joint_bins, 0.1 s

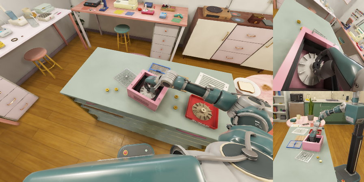R joints 44 56 -67 108 50 -46 19, 505 -133 68, 0 1 -100, 81 59 1, 22, tips 15 27 124, 24 64 125, 6 64 125, -10 43 58, -21 41 52. Torso joints 760. Base. Head -5 58. Camera 122 -11 666, 53 -4 -85, -9 -100 0

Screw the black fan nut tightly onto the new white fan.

116 118 139 135 96 100 172 20 128 128 128 128 128 128 128 128 128 128 128 128 128 128 128 128 128 128 128 128 128
